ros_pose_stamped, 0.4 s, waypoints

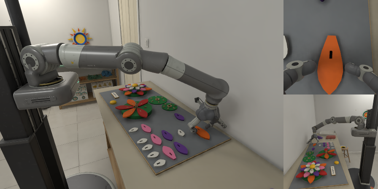R 795 -97 34, 0 28 -96, 99 14 4, 54, tips 0 -40 163, 30 125 157, 0 37 165, -30 125 156. Base. Camera 362 -762 563, 15 91 -39, 98 -18 -3
pose: {position: {x: 0.7948, y: -0.0969, z: 0.0337}, orientation: {x: -0.647, y: -0.749, z: -0.107, w: 0.093}}
gripper: {position: 0.0537}
thumb: {thumb_x: 0.0000, thumb_y: -0.0396, thumb_z: 0.1627}
index: {index_x: 0.0303, index_y: 0.1246, index_z: 0.1568}
middle: {middle_x: 0.0000, middle_y: 0.0374, middle_z: 0.1648}
ring: {ring_x: -0.0303, ring_y: 0.1251, ring_z: 0.1564}
base: {forward: 0.0000, left: 0.0000, turn_left: 0.000}

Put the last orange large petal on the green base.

pose: {position: {x: 0.7949, y: -0.0977, z: 0.0199}, orientation: {x: -0.647, y: -0.749, z: -0.107, w: 0.093}}
gripper: {position: 0.0490}
thumb: {thumb_x: 0.0000, thumb_y: -0.0366, thumb_z: 0.1597}
index: {index_x: 0.0303, index_y: 0.1247, index_z: 0.1568}
middle: {middle_x: 0.0000, middle_y: 0.0334, middle_z: 0.1598}
